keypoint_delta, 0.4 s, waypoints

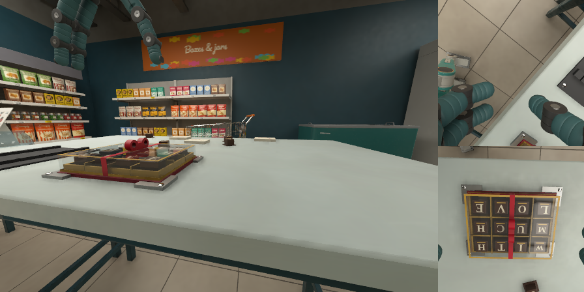R -168 -99 247, -1 100 2, -99 -1 13, 126, tips 0 -75 146, 12 74 147, -12 74 147. L -399 -41 142, -1 100 0, -39 0 92, 32, tips 0 25 145, 12 -24 147, -12 -24 146. Base. Head -8 10. Camera 92, 0 17 98, 100 0 0

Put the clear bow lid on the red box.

done
